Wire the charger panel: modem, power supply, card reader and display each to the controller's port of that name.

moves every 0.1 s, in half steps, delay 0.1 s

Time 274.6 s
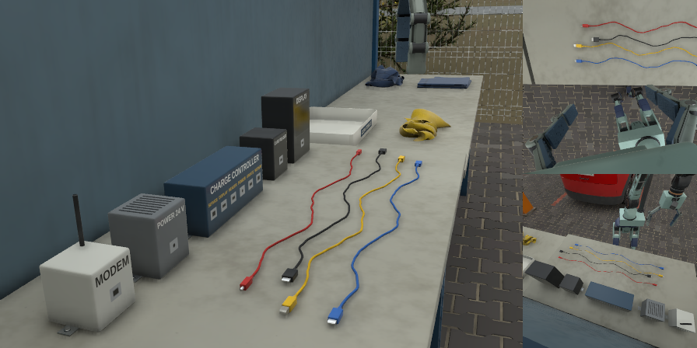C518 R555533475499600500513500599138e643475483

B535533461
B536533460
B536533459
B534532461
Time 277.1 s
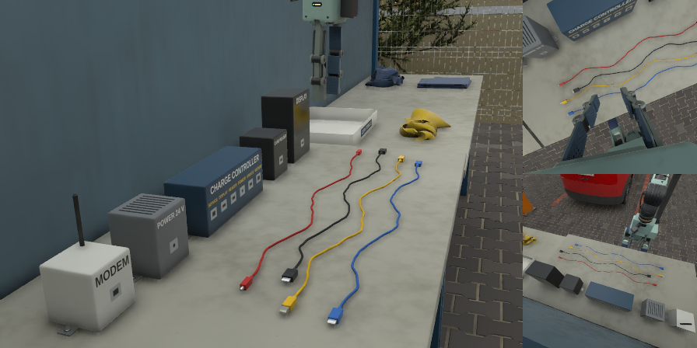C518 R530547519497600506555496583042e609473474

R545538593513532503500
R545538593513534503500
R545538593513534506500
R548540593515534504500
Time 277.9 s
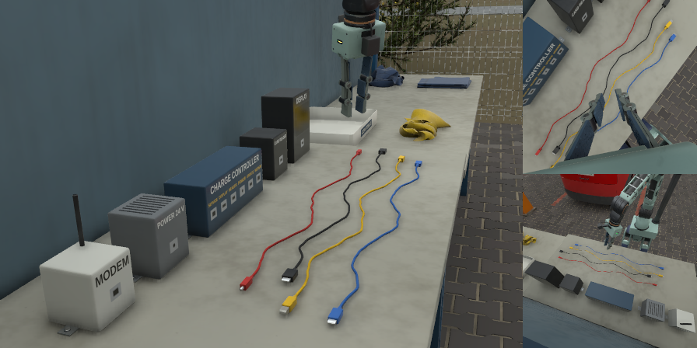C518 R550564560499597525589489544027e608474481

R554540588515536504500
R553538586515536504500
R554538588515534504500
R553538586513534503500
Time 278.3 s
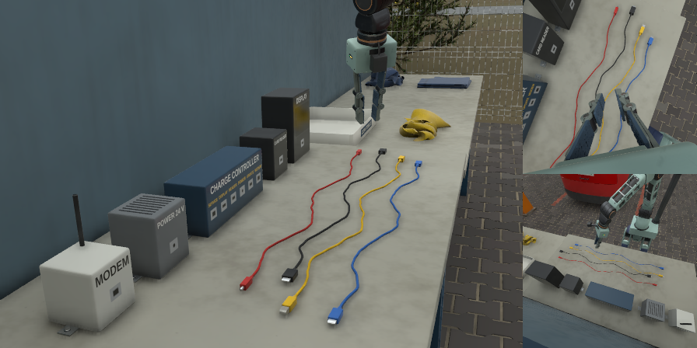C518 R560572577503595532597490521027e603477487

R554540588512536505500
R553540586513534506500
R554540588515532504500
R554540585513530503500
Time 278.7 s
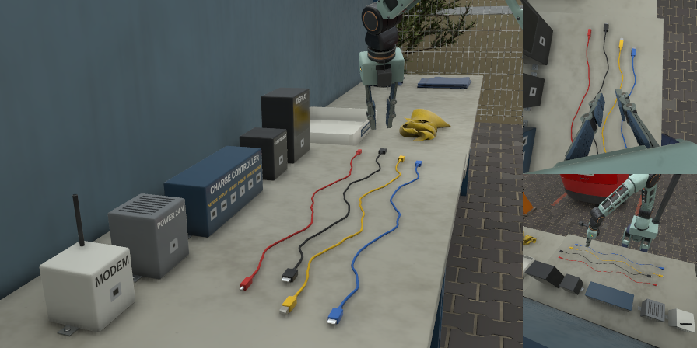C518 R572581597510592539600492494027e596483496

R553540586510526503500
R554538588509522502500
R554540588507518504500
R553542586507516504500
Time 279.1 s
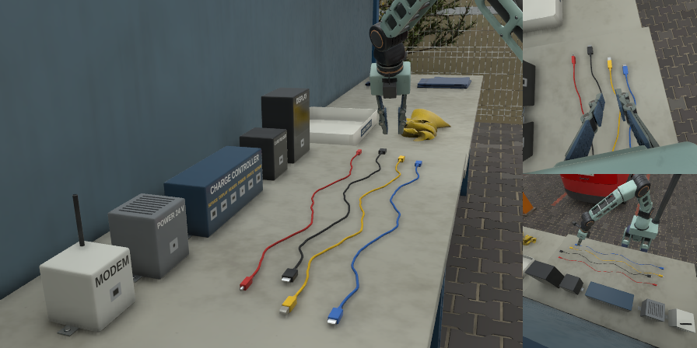C518 R586590618517588543595496470027e590493509

R551538582506512502500
R548536577504510501500
R538530564504506501500
R525520545
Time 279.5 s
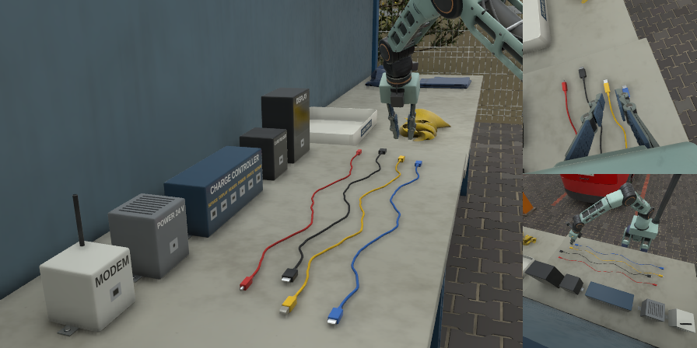C518 R598599637521587544591499459027e592506525

R510508522502500501500
hold
R498500499
hold
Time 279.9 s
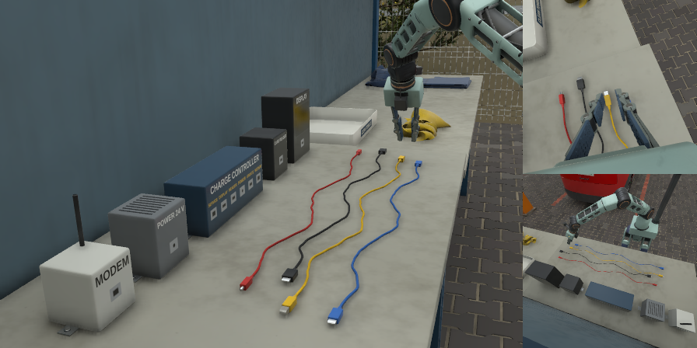C518 R601602643521587545591500458027e594510530

R497502500
R492514504501502498500
R485532506
R483550504
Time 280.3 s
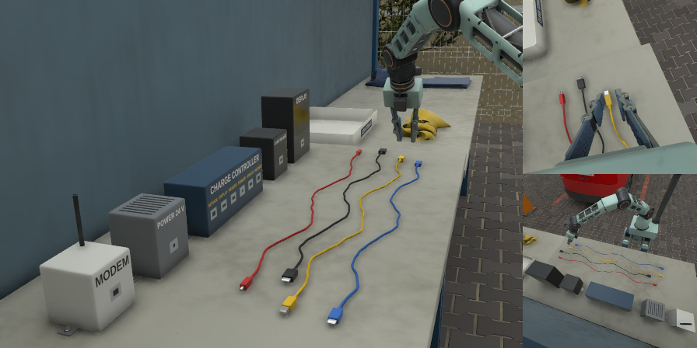C518 R600603643521587545591500458027e593511530

R486554504
R492548504502502501500
R497536500
R500524500500500500500
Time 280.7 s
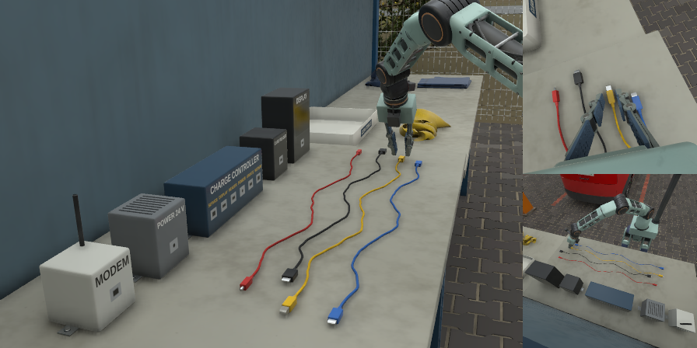C518 R597614644522586545590500457027e590518533

R501520498
hold
R501506498
hold
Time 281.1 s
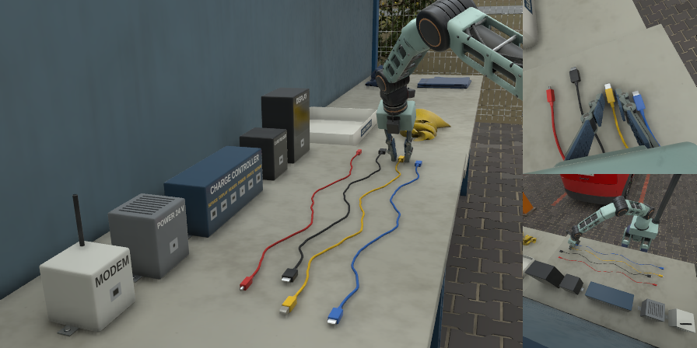C518 R597617644522586546590500457027e589520533

hold
R500506500498500499490
R500506500498500499490
R503506500498500499475
hold
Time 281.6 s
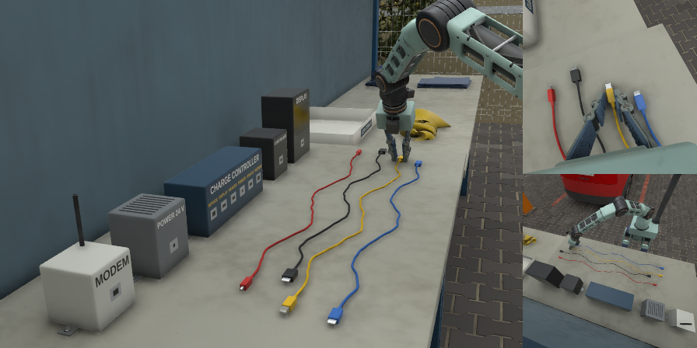C518 R597617644522586546590500457020e589520533

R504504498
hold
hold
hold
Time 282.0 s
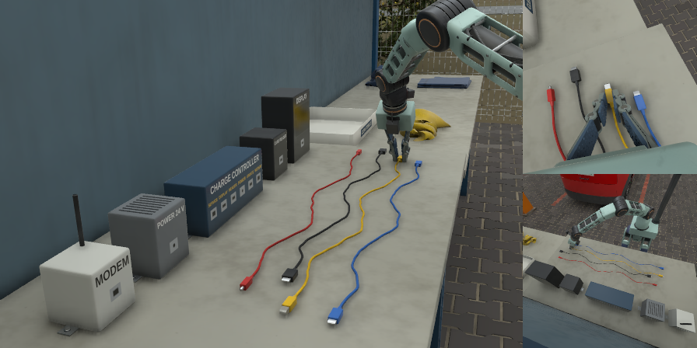C518 R597618644522586546590500457014e589520533

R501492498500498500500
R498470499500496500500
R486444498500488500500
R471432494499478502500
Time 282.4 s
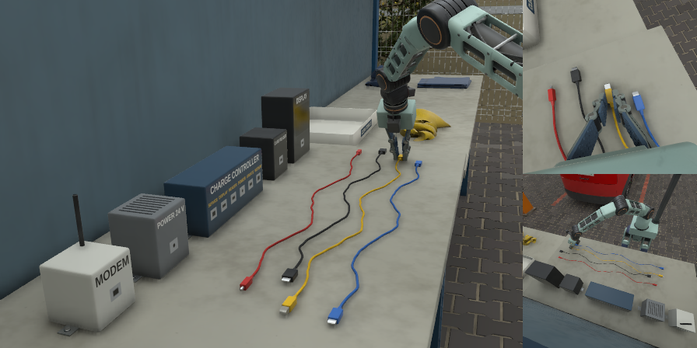C518 R597615644521586546591500458013e590518532

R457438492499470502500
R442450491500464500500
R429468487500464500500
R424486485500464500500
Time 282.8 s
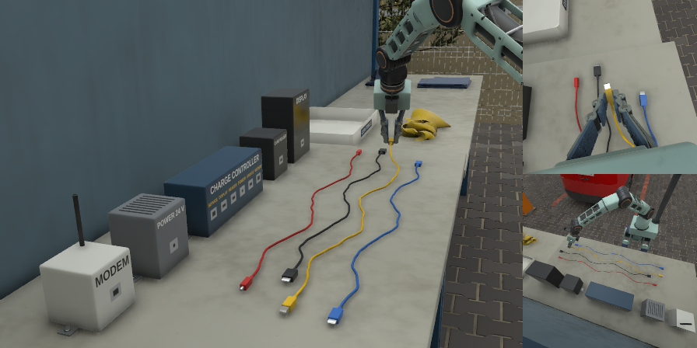C518 R588602642510586549598500479015e594508528

R422496481500464500500
R423500477500464500500
R424500470499464502500
R428500465499464502500
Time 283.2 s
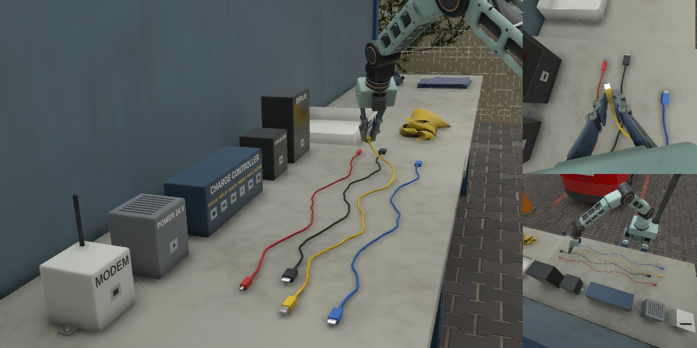C518 R571600638497586550600499507014e595504526

R431500460499464502500
R432500456499464502500
R432500453500464500500
R435500450500464500500
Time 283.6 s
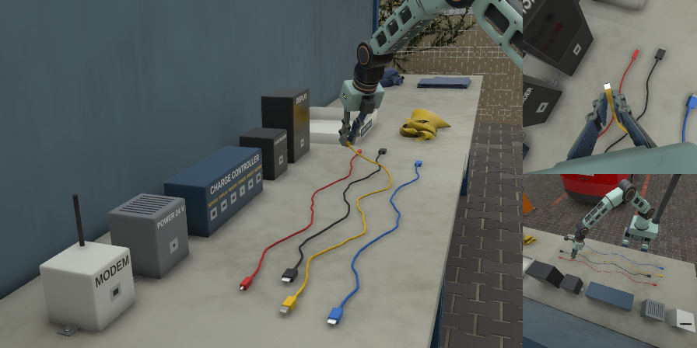C518 R555600629483586547594500534013e598501524

R439502448499464502500
R440502447499464502500
R441500442499462502500
R441500442499462502500
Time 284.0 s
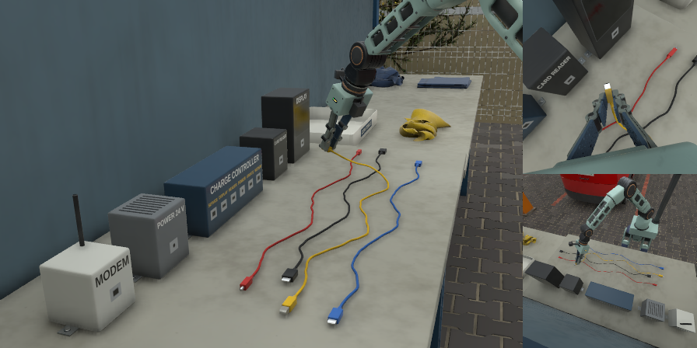C518 R541600618471586541581500558013e601498523

R444500442499464502500
R445502441500464500500
R447502439500464500500
R448500438499464502500
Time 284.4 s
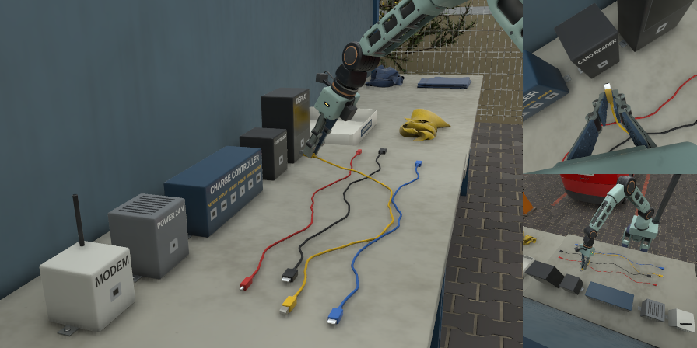C518 R528601605461586531562499579013e604497524

R453500444499468502500
R462502455499474502500
R476502472500484500500
R491500489
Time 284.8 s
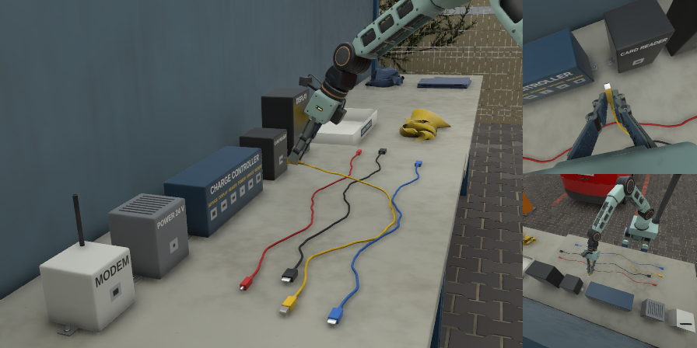C518 R519601593455586522543500590013e606498525

R497500497499498502500
R500500500
hold
hold
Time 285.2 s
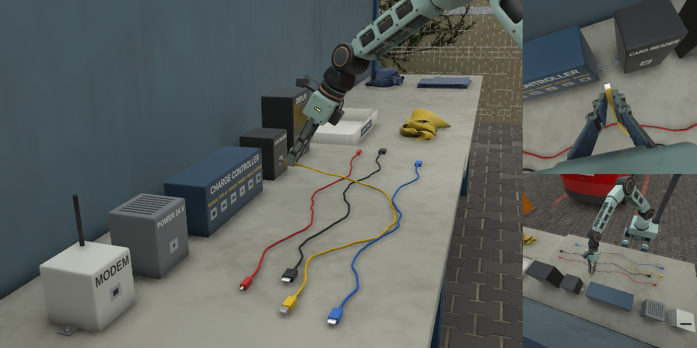C518 R517601591453586519538500592013e606498526

R490502487
R479506472
R470510461501498498500
R467512459
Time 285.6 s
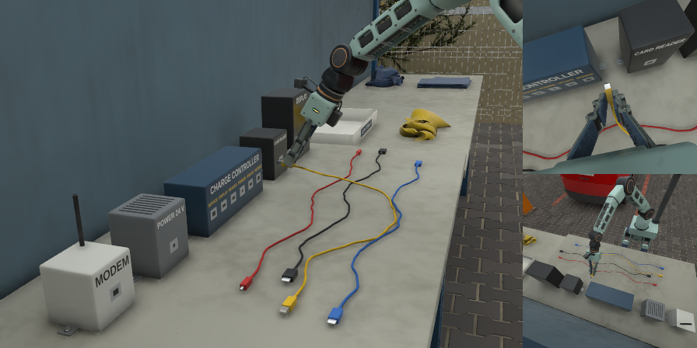C518 R515602588453586519538500592013e605498525

R466516466
R468522476
R472524490
R479522500
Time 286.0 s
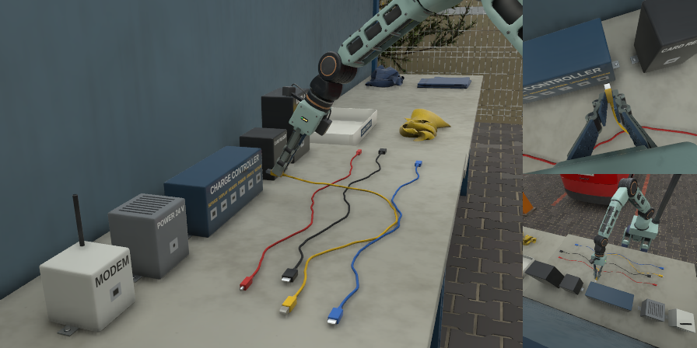C518 R507605581453586519537500593013e599498522

R482512506
R485504506
R485498506
R485500506
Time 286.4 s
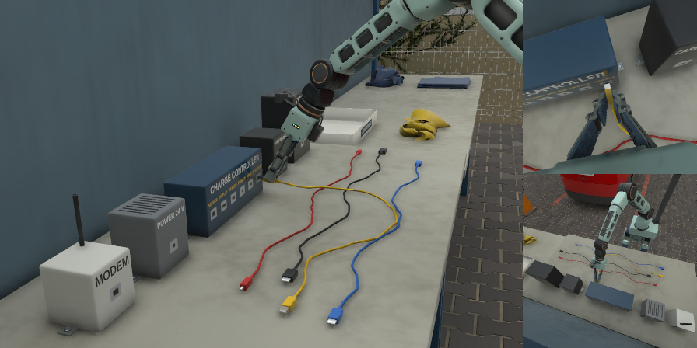C518 R503608581453586519537500593013e595502523

R479498509
R475496511502500504500
R471494512
R467494514504500508500
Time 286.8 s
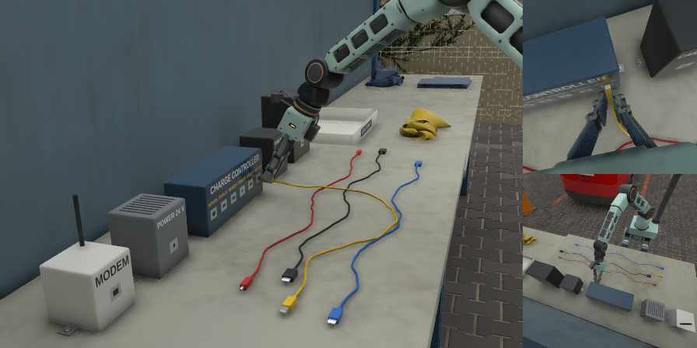C518 R502608582455587518537500593014e593504523

R466494516505500510500
R460494519505500512500
R459494518
R470496514
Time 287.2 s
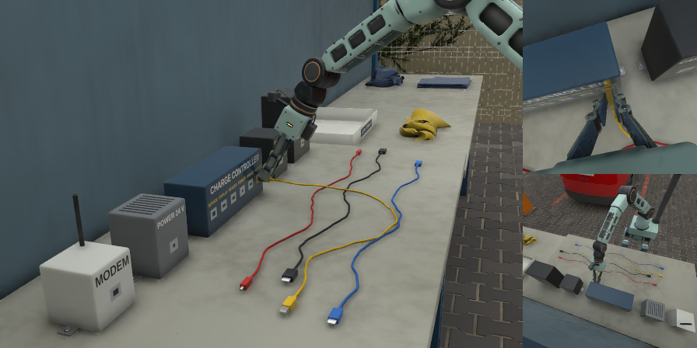C518 R500608583454587518537500593014e592505524

R481498510505500510500
R492500504503500505500
R497500503
R500502500502500501500
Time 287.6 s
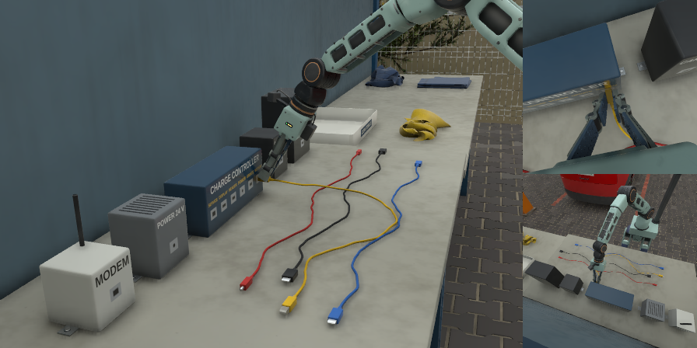C518 R500608582454587518537500593013e592504524

R500502500
hold
hold
R500502500502500501513
hold
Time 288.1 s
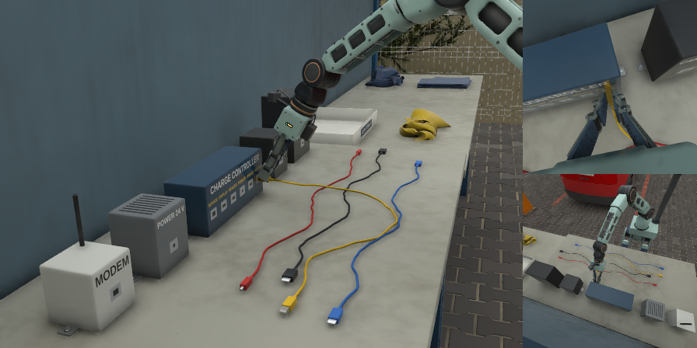C518 R500608582454587518537500593013e592504524

R499500502
hold
hold
R501494498
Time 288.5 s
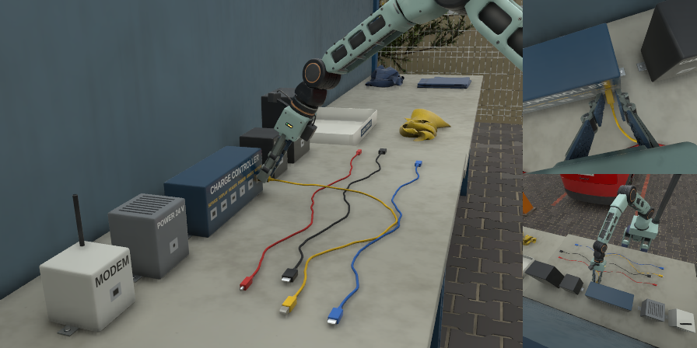C518 R500608583454587519537500593027e592504524

R511476493
R523456485500498500500
R528448461500488500500
R526454433500480500500
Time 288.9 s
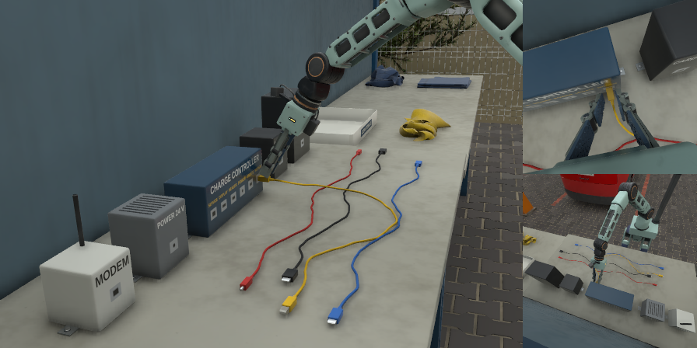C518 R501605582453586519537500593027e595500522

R514474412498472499500
R503494400498466499500
R496504397498464499500
R496504397500464500500
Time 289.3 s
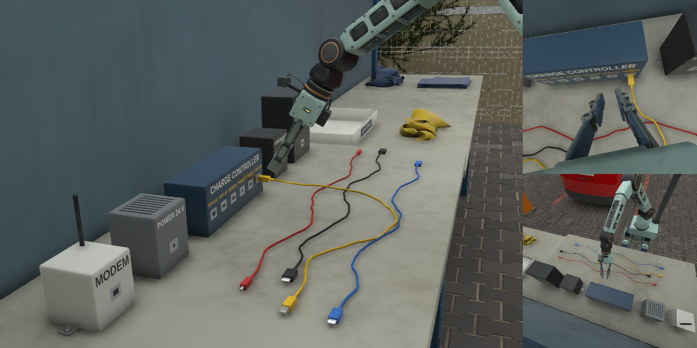C518 R506597563451586509518499598027e604491517

R495504394499464502500
R498504397497464500500
R497504398498464499500
R496504397498464499500
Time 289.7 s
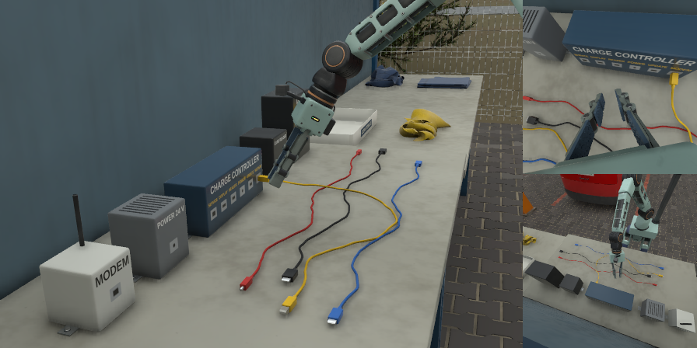C518 R505598540450586496491499600027e608489516

R497506395498464499500
R498506397499464502500
R498504397499464502500
R497504398498466499500
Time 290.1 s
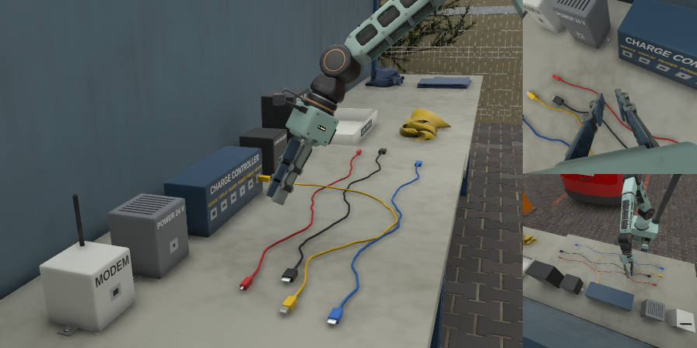C518 R504599517453587483464499593027e608489515

R496504397498466499500
R497504395500464500500
R500506398500464500500
R497506398497466500500
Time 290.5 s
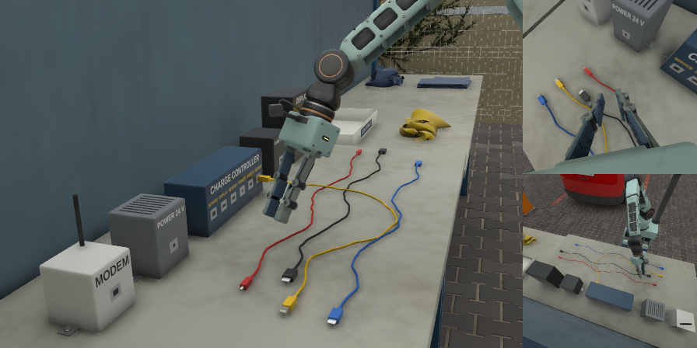C518 R504600494460587471440499580027e604489514

R496504397497464500500
R497504398500464500500
R499504402500466500500
R501504406500466500500
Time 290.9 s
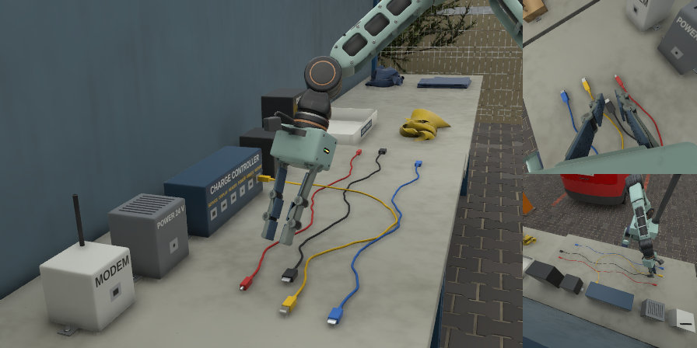C518 R503601472469587461421500562027e596492512

R498504428500472500500
R499502449500480500500
R499500476499490502500
hold
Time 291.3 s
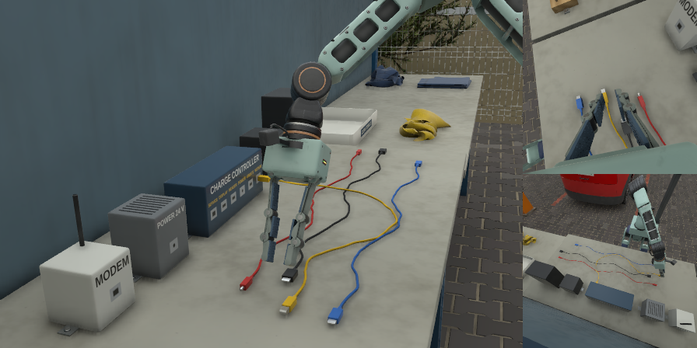C518 R503602455479587456410500543027e589495510

hold
R500500500498500499500
hold
hold
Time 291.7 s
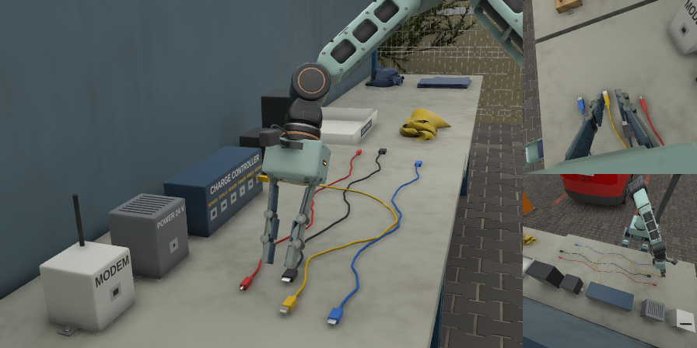C518 R503602454479587455409500542027e588495510

R508516496
R516534493
R518550491
R516558493
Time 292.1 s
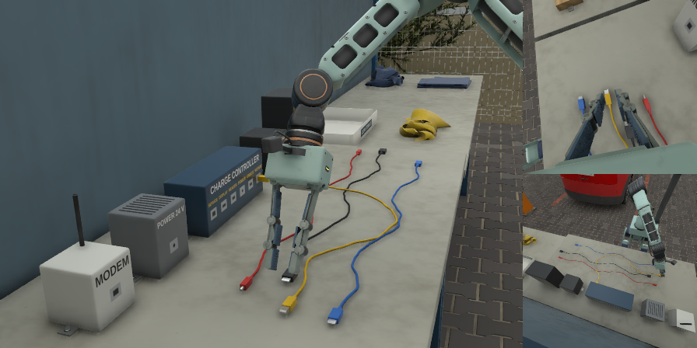C518 R505605454479587455409500542027e587496511

R511550496
R504538498
R500528500
R500522500
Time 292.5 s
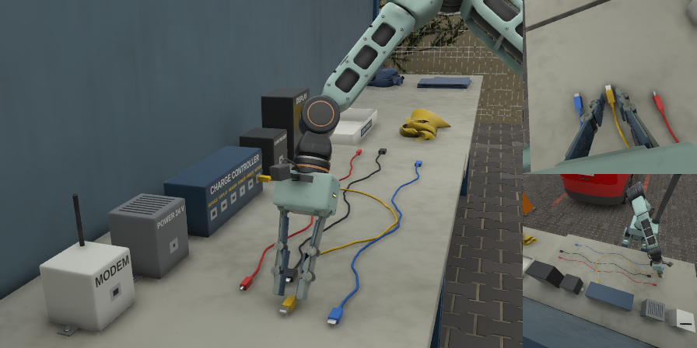C518 R507616452479587454409500542027e584501512

hold
hold
hold
R502506501500500500490
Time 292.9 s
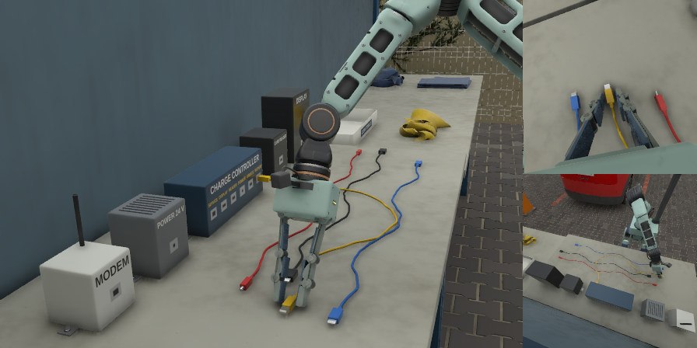C518 R507619452479586454409500542027e583502513

R502506501500500500490
R500506500501500498490
R499504502501502498482
hold
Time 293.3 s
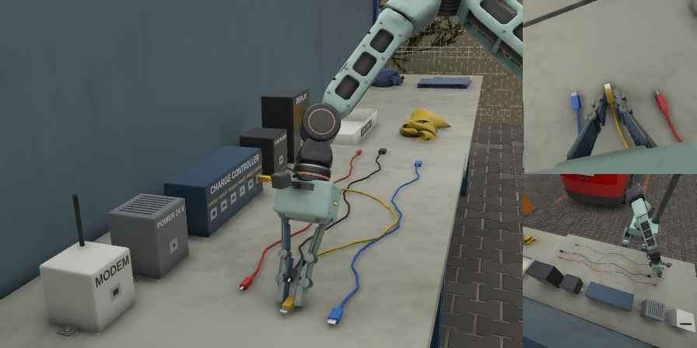C518 R507619452479587454409500542016e582502513

R500504500500500500500
hold
hold
R499494502
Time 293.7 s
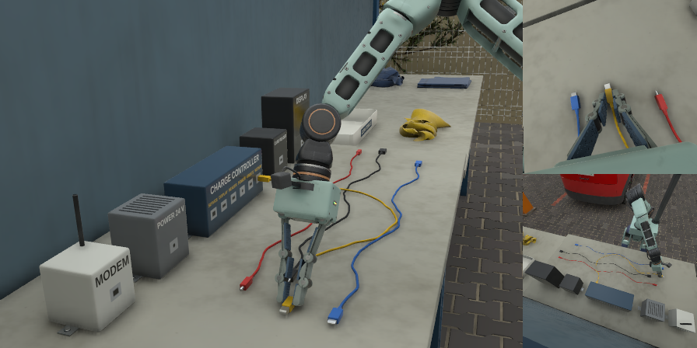C518 R507619452479587455409500542014e582502513

R497476500500504500500
R493460499500512500500
R490458499500522500500
R483460501500532500500
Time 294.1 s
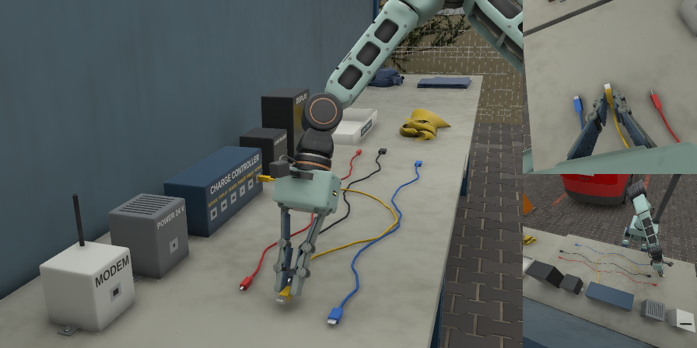C518 R506613452476587456412500548013e585498511

R477462502500536500500
R474464499500538500500
R469468500500538500500
R466474500501538498500
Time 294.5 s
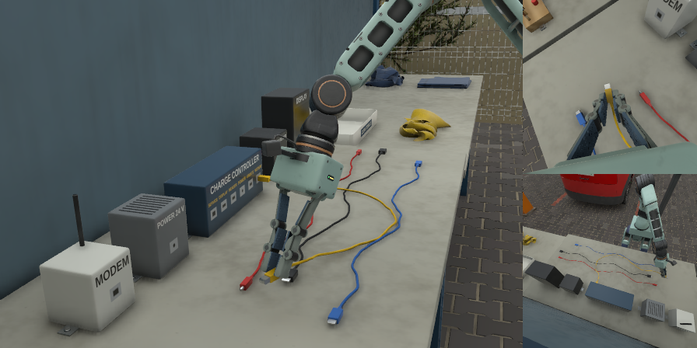C518 R501605453465586464429500571013e589489501

R462482502501538498500
R457488501502536501500
R456494502502538501500
R456500502500538500500
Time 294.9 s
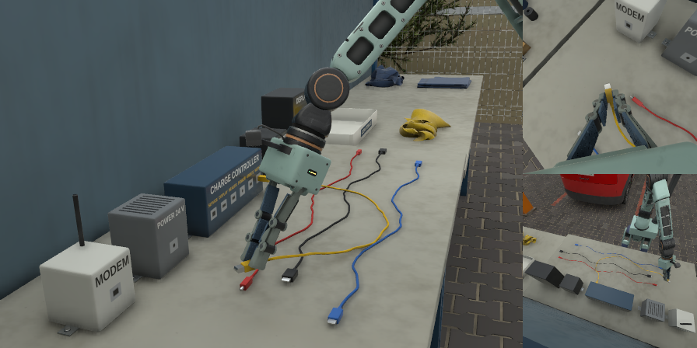C518 R494601453457587474449500586013e588484487

R456502499500538500500
R455502501502538501500
R457500501503538500500
R456500502503538500500
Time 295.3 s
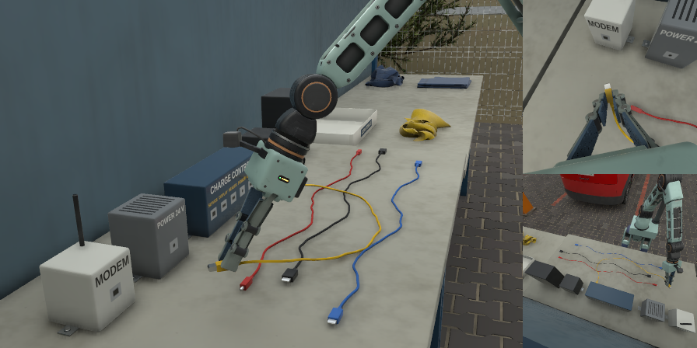C518 R482601453451587489479500598013e584484472

R456502502502538501500
R459504502502538501500
R459502502502538501500
R456502502502538501500
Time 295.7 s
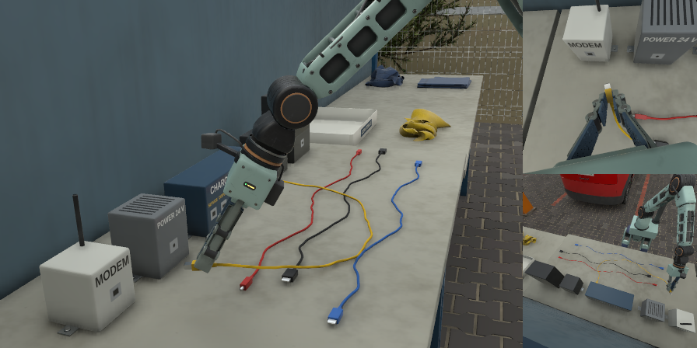C518 R473601453450587504508500600013e579488455

R456502502502538501500
R457502501502534501500
R460502501500526500500
R470502501500516500500
